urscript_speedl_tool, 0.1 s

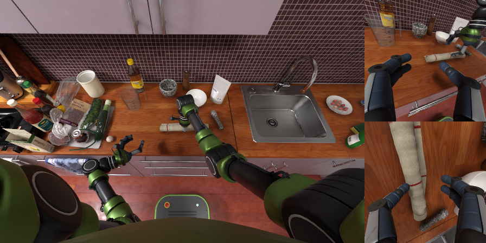R 14 871 495, -1 92 39, -1 -39 92, 64, tips 0 -41 145, 12 40 147, -12 39 147. L -246 783 330, 40 31 86, 92 -13 -38, 56, tips 0 37 145, 12 -36 147, -12 -36 146. Base. Head 0 60. Camera 1828, 0 87 50, 100 0 0

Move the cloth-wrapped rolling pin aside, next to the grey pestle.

speedl(in_tool([-0.008, -0.027, 0.051, 0.00, 0.00, 0.00]), a=5) # right
rq_move(125) # right
set_thumb([0.000, 0.000, 0.000]) # right
set_index([0.000, 0.000, 0.000]) # right
set_middle([0.000, 0.000, 0.000]) # right
speedl(in_tool([0.000, 0.000, 0.000, 0.00, 0.00, 0.00]), a=5) # left
rq_move(141) # left
set_thumb([0.000, 0.000, 0.000]) # left
set_index([0.000, 0.000, 0.000]) # left
set_middle([0.000, 0.000, 0.000]) # left
set_base([0.000, 0.000, 0.00])
set_head([0.00, 0.00])
